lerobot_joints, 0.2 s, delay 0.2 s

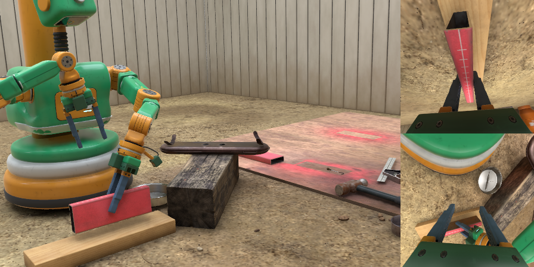R joints 89 31 -66 118 -79 97 -77, 298 -35 250, 1 24 -97, 25 94 24, 60. L joints 73 1 -79 43 93 -64 -57, 453 -68 100, 4 -49 -87, 100 -3 6, 24. Torso joints 31. Camera 1535 -560 537, -79 58 -21, 60 80 -5
{"right_j1.pos": 89.4, "right_j2.pos": 30.8, "right_j3.pos": -66.2, "right_j4.pos": 117.7, "right_j5.pos": -79.5, "right_j6.pos": 96.8, "right_j7.pos": -76.7, "right_grip.pos": 75, "left_j1.pos": 72.7, "left_j2.pos": 0.5, "left_j3.pos": -79.4, "left_j4.pos": 43.1, "left_j5.pos": 92.7, "left_j6.pos": -63.7, "left_j7.pos": -56.8, "left_grip.pos": 30, "t1.pos": 31.5}

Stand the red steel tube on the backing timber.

{"right_j1.pos": 89.3, "right_j2.pos": 30.9, "right_j3.pos": -66.2, "right_j4.pos": 117.7, "right_j5.pos": -79.5, "right_j6.pos": 96.7, "right_j7.pos": -76.7, "right_grip.pos": 75, "left_j1.pos": 70.8, "left_j2.pos": -1.1, "left_j3.pos": -79.4, "left_j4.pos": 39.8, "left_j5.pos": 91.9, "left_j6.pos": -61.8, "left_j7.pos": -59.2, "left_grip.pos": 0, "t1.pos": 31.8}
